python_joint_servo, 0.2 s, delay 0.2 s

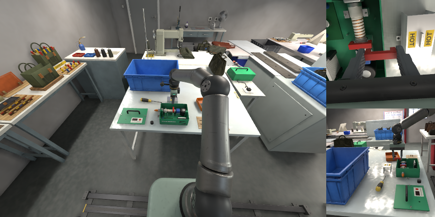R joints 10 50 32 72 -27 65 -65, 671 89 118, 0 0 -100, 100 -2 0, 49. Torso joints 452. Base. Camera 13 152 704, 69 2 -72, 2 -100 0
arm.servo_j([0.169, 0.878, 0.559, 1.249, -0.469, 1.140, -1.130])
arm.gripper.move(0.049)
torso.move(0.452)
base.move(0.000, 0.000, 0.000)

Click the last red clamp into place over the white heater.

arm.servo_j([0.108, 0.819, 0.558, 1.404, -0.462, 1.051, -1.010])
arm.gripper.move(0.039)
